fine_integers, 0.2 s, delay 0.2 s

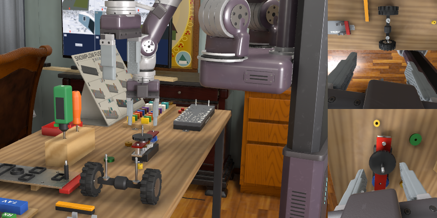R 313 155 120, 0 1 -100, 90 43 1, 63. L 200 460 315, -1 0 -100, 0 -100 0, 92. Base. Camera -332 1338 461, 43 -88 -22, -90 -44 2
31316,15478,12032,-16694,-26599,-133,6347,19977,46042,31465,31377,12,-141,9217,0,0,0

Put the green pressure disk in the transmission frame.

36919,20101,12024,-16796,-26539,-102,4547,19966,46071,31460,31380,13,-139,9217,7,12,0
